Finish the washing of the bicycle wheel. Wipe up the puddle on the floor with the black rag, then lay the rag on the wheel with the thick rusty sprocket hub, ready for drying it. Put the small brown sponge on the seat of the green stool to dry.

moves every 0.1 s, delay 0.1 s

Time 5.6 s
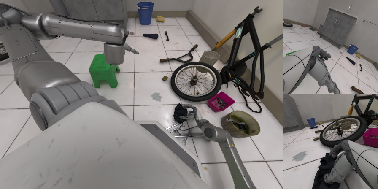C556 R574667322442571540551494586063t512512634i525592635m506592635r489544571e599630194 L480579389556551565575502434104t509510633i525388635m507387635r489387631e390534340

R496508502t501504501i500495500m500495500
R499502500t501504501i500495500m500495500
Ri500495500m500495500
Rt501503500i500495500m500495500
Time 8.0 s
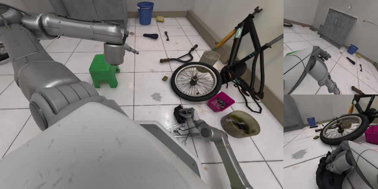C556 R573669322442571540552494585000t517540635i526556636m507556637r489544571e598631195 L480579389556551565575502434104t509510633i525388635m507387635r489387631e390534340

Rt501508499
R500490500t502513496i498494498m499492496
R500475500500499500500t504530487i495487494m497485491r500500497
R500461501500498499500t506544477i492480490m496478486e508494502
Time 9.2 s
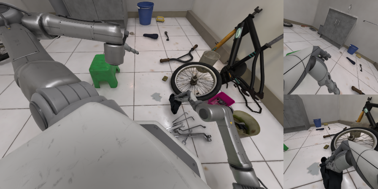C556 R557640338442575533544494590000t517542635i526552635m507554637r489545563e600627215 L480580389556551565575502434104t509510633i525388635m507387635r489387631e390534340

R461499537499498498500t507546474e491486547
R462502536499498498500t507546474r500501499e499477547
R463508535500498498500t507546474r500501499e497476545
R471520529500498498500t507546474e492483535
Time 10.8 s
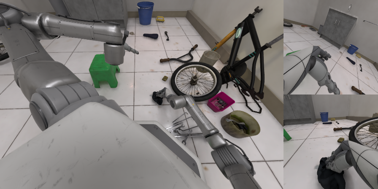C556 R535662363444579527536494593000t517542635i526552635m507554637r489546560e590614248 L483575391556551565575502434104t509510633i525388635m507387635r489387631e392529342

R500509498t507546474e496504498
R501504498t507546474e497503498
R501500498t507546474e500501498
R501500497t507546474e501501498
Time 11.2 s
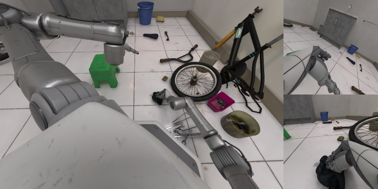C556 R535665362444579527536494593000t517542635i526552635m507554637r489546560e589615247 L483575391556551565575502434104t509510633i525388635m507387635r489387631e392529342

R499500496t507546474e500502498
R496499497t507546474e498503498
R494499499t507546474e496502500
R493499501t507546474e495501502
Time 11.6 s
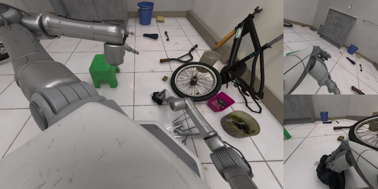C556 R534665361444579527536494593000t517542635i526552635m507554637r489546560e589616246 L483575391556551565575502434104t509510633i525388635m507387635r489387631e392529342

R494499503t507546474e495500505
R495499506t507546474e495498507
R498499509t507546474e495496509
R501499510t507546474e497494510
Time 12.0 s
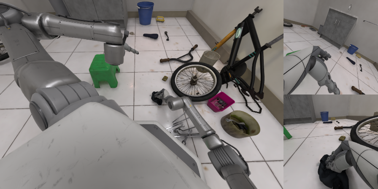C556 R532665363444579526536494593000t517542635i526552635m507554637r489546560e587615248 L482575391556551565575502434104t509510633i525388635m507387635r489387631e392529342

R505499509t507546474e500494509
R509499507t507546474e502494507
R512499504t507546474e505495503
R514499499t507546474e508496499
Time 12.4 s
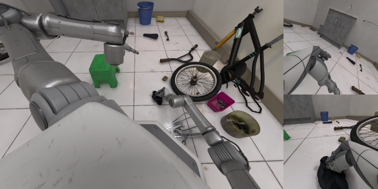C556 R535665367444579526536494593000t517542635i526552635m507554637r489546560e588612251 L483575391556551565575502434104t509510633i525388635m507387635r489387631e392529342

R513499494t507546474e509499494
R511499490t507546474e510502490
R507500486t507546474e509506486
R502499483t507546474e507508484
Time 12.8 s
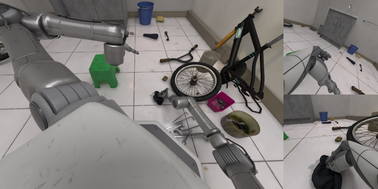C556 R540665362444579527536494593000t517542635i526552635m507554637r489546560e592613247 L483575391556551565575502434104t509510633i525388635m507387635r489387631e392529342

R495499482t507545474e502509485
R489499484t507545474e497510487
R484499489t507545474e493510492
R480499495t507545474e488508499
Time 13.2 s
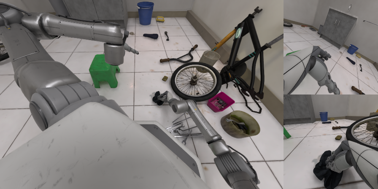C556 R537665356444579527536494593000t517542635i526552635m507554637r489546560e592617241 L483575391556551565575502434104t509510633i525388635m507387635r489387631e392529342

R478500502t507545474e485505506
R480499510t507545474e484501513
R486499517t507545474e485496519
R492499522t507545474e488491522
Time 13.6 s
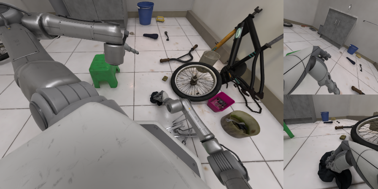C556 R528665359444579526536494593000t517542635i526552635m507554637r489546560e587619243 L483575391556551565575502434104t509510633i525388635m507387635r489387631e392529342

R499499523t507545474e492488523
R508499522t507545474e497486521
R516499517500500500500t507545474e502486516
R521499511t507545474
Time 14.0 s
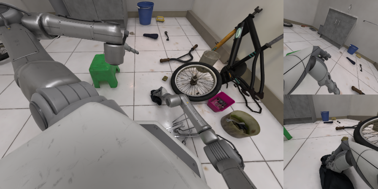C556 R531665369444579526536495593000t517542635i526552635m507554637r489546560e584612254 L482575391556551565575502434104t509510633i525388635m507387635r489387631e392529342

R524499504t505539480i493482491m497480487
R525499496t505535483i494484492m497482489
R522499487t505536483
R516499480t505540480i493482491m497480488
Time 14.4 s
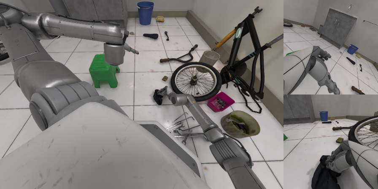C556 R540665369444579526536495593000t517542635i527553635m507554637r489546560e589610254 L483575391556551565575502434104t509510633i525388635m507387635r489387631e392529342

R508500475t506543477i492479490m496478486
R499500474t506545474i492478489m496477485
R490499476t506545474
R482499480t507545474e493516482
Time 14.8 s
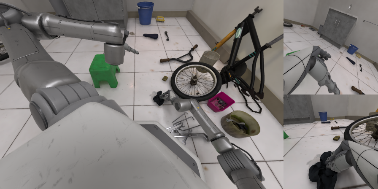C556 R541665357444579527536494593000t517542635i526552635m507554637r489546560e595615241 L483575391556551565575502434104t509510633i525388635m507387635r489387631e392529342

R476499487t507545474
R473499496t507545474
R473499505t506543477i493480490m497478486
R476499513t505540479i493482491m497479487
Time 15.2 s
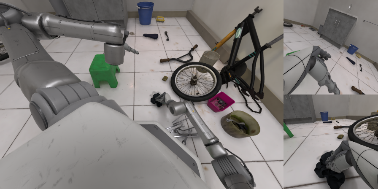C556 R530665355444579526536495593000t517542635i526552635m507554637r489546560e588620240 L483575391556551565575502434104t509510633i525388635m507387635r489387631e392529342

R482499520t506541479i493481491
R490499525t505539481i493482492m498480488
R499499527t504531486i494486494m498484491r500501499
R508499526t503524491i496490496m499488493
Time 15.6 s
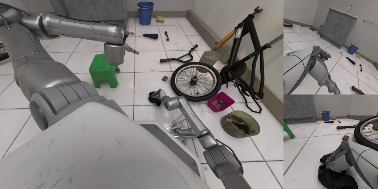C556 R525665365444579526536495593000t517542635i527550634m507553637r489547560e583615251 L482575391556551565575502434104t509510633i525388635m507387635r489387631e392529342

R515499522t503524490e505479523
R522499517t503524491r500500501e510479518
R527498509t503524490
R528498500t503524490
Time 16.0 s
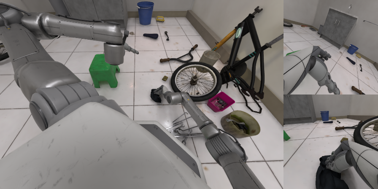C556 R533665372444579526536495593000t517542635i527550634m509554637r489547560e585608258 L483575391556551565575502434104t509510633i525388635m507387635r489387631e392529342

R526499492t503524490
R523499485t503525490
R517499478t503525490
R510499473t503527490i495491496m497486493
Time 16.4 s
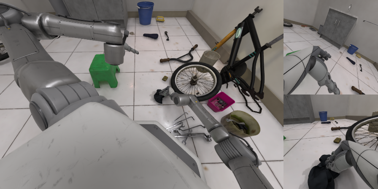C556 R543665368444579526536495593000t517542635i527550634m509554637r489547560e593607254 L483575391556551565575502434104t509510633i525388635m507387635r489387631e392529342

R501499472t504531487i495489495m496484491
R493499473t504535484i494486494m497482490
R492501479t505537481i493483492m500482489
R495500491t506540478i491483492m498479487
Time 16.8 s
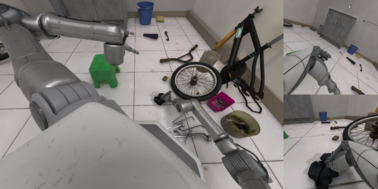C556 R543665356444579527536494593000t517544635i527551635m507553637r489547560e599612242 L483575391556551565575502434104t509510633i525388635m507387635r489387631e392529342

Rt505539479m497480487
Rt504532485i494486494m498483490r500500499
Rt503524490i496490496m499487493
R497499498t503523491i496491496m499488493
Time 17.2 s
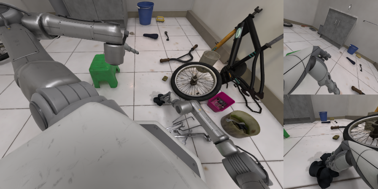C556 R543665355444579526536495593000t517544635i527551635m506553637r489547560e599613241 L483575391556551565575502434104t509510633i525388635m507387635r489387631e392529342

R488501491t503523491
R478502485t503527488i495490495m500486492e486517487
R471502489t504531486i494487494m500484491r500500501e480518491
R468502497t504535483i493486493m499482489
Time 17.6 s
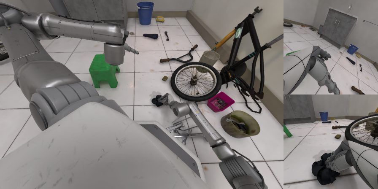C556 R535666351444579526536494593000t517544635i527550634m507554637r489547559e594618237 L483575391556551565575502434104t509510633i525388635m507387635r489387631e392529342

R468501506t505538479i492485492m497480487
R471501513t506542476i491483491m497478485
R477501521t506543475m497477485
R484501527t506542475i491482490
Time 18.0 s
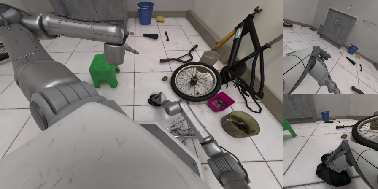C556 R523666356444579526536495593000t518545634i527551635m507554636r489547560e585619244 L483575391556551565575502434104t509510633i525388635m507387635r489387631e392529342

R493500531t506542475i491481490
R501500532t506542475e492478533
R510501530t506542475e502470534
R518501527t506542475e508464533
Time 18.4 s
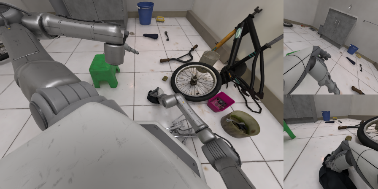C556 R523666369444579526535495593000t518545634i526551635m507554636r489547560e583610258 L483575391556551565575502434104t509510633i525388635m507387635r489387631e392529342

R526501521t506542475e510467526
R531500514t506542475
R534500505t506542475
R534500498t506542475
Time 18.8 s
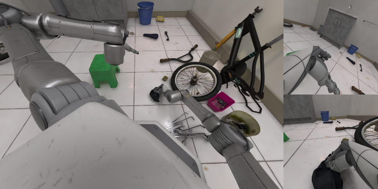C556 R535665375444579526536495593000t518545634i526551635m507554636r489547560e588599265 L483575391556551565575502434104t509510633i525388635m507387635r489387631e392529342

R531500489t506542475 L499499499
R527500481t506542475
R520500474t506542475
R513500470t506542475
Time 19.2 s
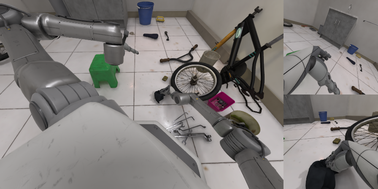C556 R546665368444579526536494593000t518545634i526551635m507554636r489547560e599599257 L482575391556551565575502434104t509510633i525388635m507387635r489387631e392530341

R504501468t506542475
R496501467t506542475
R487501469t506542475
R480501474t506542475
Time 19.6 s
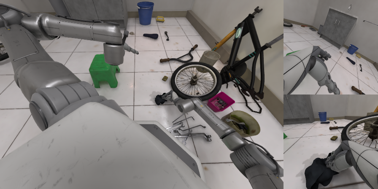C556 R545665355444579527536494593000t518545634i526551635m507554636r489547560e604606244 L482575391556551565575502434104t509510633i525388635m507387635r489387631e392530341

R474500480t506542475e488522482
R469500487t506542475e484519491
R467500496t506542475e483511503
R468500505t506542475
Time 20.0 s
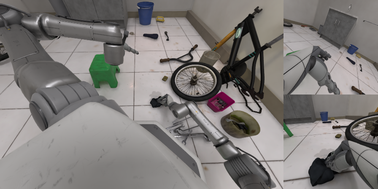C556 R535665349444579526536494593000t518545634i526551635m507554636r489547560e600613239 L482575391556551565575502434104t509510633i525388635m507387635r489387631e392530341

R471500515t506542475
R477500523t506542475
R485500529t506542475
R494500532t506542475
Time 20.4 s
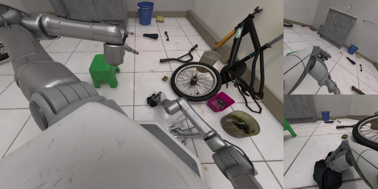C556 R523665359444579526536495593000t518545634i526551635m507554636r489547560e590612250 L482575391556551565575502434104t509510633i525388635m507387635r489387631e392530341

R505501532t506542475
R515501529t506542475
R524500521t506542475
R530500513t506542475
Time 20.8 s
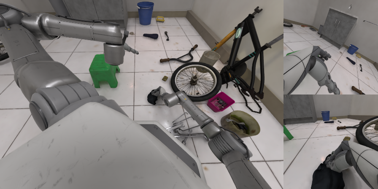C556 R527665370444579525535495593000t518545634i526551635m507554636r489547560e587606259 L482575391556551565575502434104t509510633i525388635m507387635r489387631e392530341

R531500502t506542475e514492499
R530500492t506542475
R523500484t506542475
R515500478t506542475
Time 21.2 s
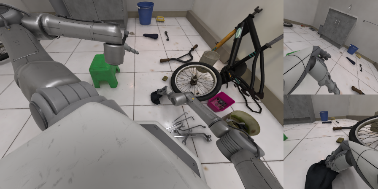C556 R540665368444579526536495593000t518545634i526551635m507554636r489547560e596601257 L482575391556551565575502434104t509510633i525388635m507387635r489387631e392530341

R505500476t506542475
R497500476t506542475
R490501480t506542475
R486497486t506542475
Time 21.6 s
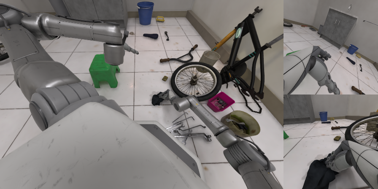C556 R540665360444579527536494593000t518545634i526551635m507554636r489547560e599605250 L482575391556551565575502434104t509510633i525388635m507387635r489387631e392530341

R491485492500501501500t506542475
R497469497501503502500t505539479i493482491m497478487
R500458499501504502500t504533483i494485493m498481489r500500499
R501453499501504502500t503529487i495487494m498483491
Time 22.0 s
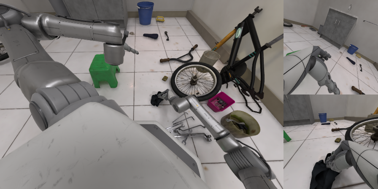C556 R537654357444577529540494592000t518545635i526552635m507554636r489547560e601608245 L482575391556551565575502434104t509510633i525388635m507387635r489387631e392530341

R506452501501504503500t504533483i494484492m498481489e509494499
R511453503501504503500t505538480i495481490m498479487e510491501
R517455505501504503500t506542477i496478489m498478486r500500501e513486502
R523457507501504503500t505540478i493482490m498479486e515483502
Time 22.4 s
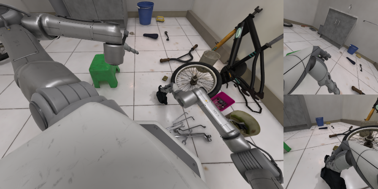C556 R542633358443575534546495589000t518545635i526550634m506554636r489547559e606604244 L482575391556551565575502434104t509510633i525388635m507387635r489387631e392530341

R527462508501504503500t506541477i493482491m498478486e515483502
R528467508501504502500t504534483i494485493m498481489r500500499e514484502
R525471507501504502500t503526489i495489495m499485492
R521475506501503502500t502522491i496491496m499487493
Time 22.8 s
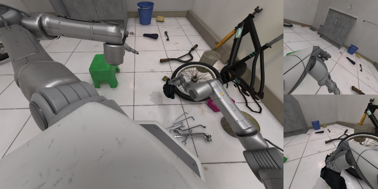C556 R552623360442572538551496586000t517544635i525551635m506554636r489547559e610602244 L480580389556551565575502434104t509510633i525388635m507387635r489387631e390535339

R518480505501502502500t502522491
R514484504501502501500t502522491r500500501
R508491502t502522491
Rt502522491
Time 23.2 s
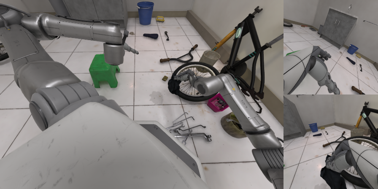C556 R558617362442571540554496584000t517544635i524552635m506553636r489547560e613598244 L480579389556551565575502434104t509510633i525388635m507387635r489387631e389535339

Rt503522491
R500499500t503522491
Rt503522491
R503499500t503522491
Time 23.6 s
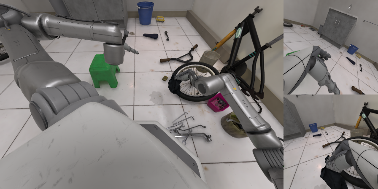C556 R558617362442571541554496584000t517544635i524552635m506553636r489547560e613598244 L480579389556551565575502434104t509510633i525388635m507387635r489387631e389535339

R516499503500502500500t503522491
R531500506501504499500t503522491
R542501509502504499500t503522491
R548501510502505499500t503522491e508494494
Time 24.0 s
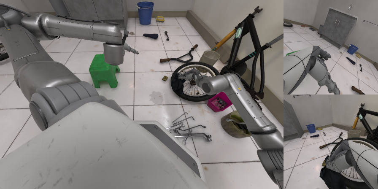C556 R567617364444571543557495582000t517544635i524552635m506553636r489547560e615596243 L480579389556551565575502434104t509510633i525388635m507387635r489387631e389535339

R551502510502505498500t503522491e507495494
R551505509502505498500t503522491e506496495
R549514504502506498500t503525490i497489495
R544523499503506498500t503529487i497487494m499485491
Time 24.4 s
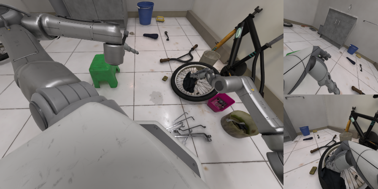C556 R592621369450571549563491577000t517544635i524552635m506553636r489547560e619594239 L480580389556551565575502434104t509510633i525388635m507387635r489387631e389535339

R536533493503506498500t504533485i496485493m499483490
R529538489502506498500t505537481i497482491m498481488
R523536489501505498500t506540478i497480490m498480487
R518531490501504498500t506543475i493479489m497477485
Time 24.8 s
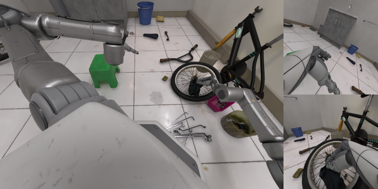C556 R606636365456571555569487571000t517544635i525551635m507553636r489547560e619599233 L480579389556551565575502434104t509510633i525388635m507387635r489387631e389535339

R515527491502504499500t506543475i493480489
R512520494t506541477i493482490m497479486
R506510497t504533483i495486493m498482489r500500499
R502502499500501499500t503526489i496490495m498486492
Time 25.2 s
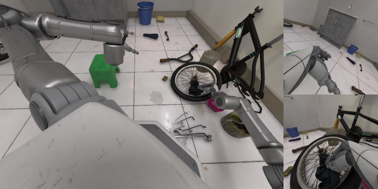C556 R611645363458570558571486569000t517544635i526550634m507553636r489547560e618602231 L480579389556551565575502434104t509510633i525388635m507387635r489387631e389535339

R500500499t502522491i497491496m499488493
Rt502522491i497490496
Rt502522491m497487493
Rt502518493i497494497m497490494r500499502
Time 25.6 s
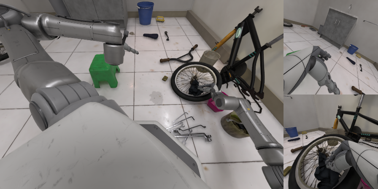C556 R612646363459571558572485568000t517544635i526551635m509555637r489547559e617603230 L480579389556551565575502434104t509510633i525388635m507387635r489387631e389535339

Rt499502498i500507501m498503498r500498505
Rt497485500i502521502m499518499r500496508
Rt497480500i500521501m500519499r500498507
Rt497480500i499524499m499520499r500499506
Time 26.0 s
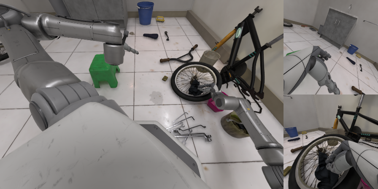C556 R611646363459571558572485568018t516533635i527565637m508569636r489543567e617603230 L480579389556551565575502434104t509510633i525388635m507387635r489387631e389535339

Rt498490500i499513499m499509500r500500505
Rt500498500i499506500m499503500
hold
hold
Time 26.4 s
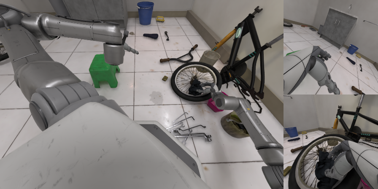C556 R611646363459571558572485568037t514524635i525577636m507578635r489543571e617603230 L480579389556551565575502434104t509510633i525388635m507387635r489387631e389535339

hold
R501493498
R503485496
R505476493e507495491
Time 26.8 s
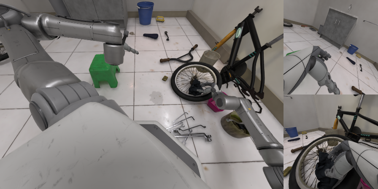C556 R612644362460571558572485568037t514524635i525577636m507577635r489543572e618603230 L480579389556551565575502434104t509510633i525388635m507387635r489387631e389535339

R506468489e510493488
R505463483
R503461477
R500462472
